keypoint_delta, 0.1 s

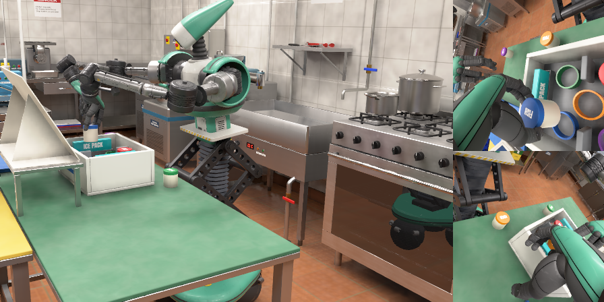R -552 345 1963, 1 100 0, 89 -1 -45, 70, tips 15 4 125, 24 89 126, 6 89 126, -10 40 66, -22 39 60. L -492 359 1745, -31 95 -5, -18 -11 -98, 45, tips 15 -14 124, 24 -75 125, 6 -74 125, -10 -42 56, -22 -41 51. Base. Camera 548, 1 24 97, 100 -3 0

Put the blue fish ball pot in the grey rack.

R500500500t500499500i500500500m500500500r500500500l500500500 L480526486500499507494499478t501482497i499510498m499509497r500500500l501501501 B500500500
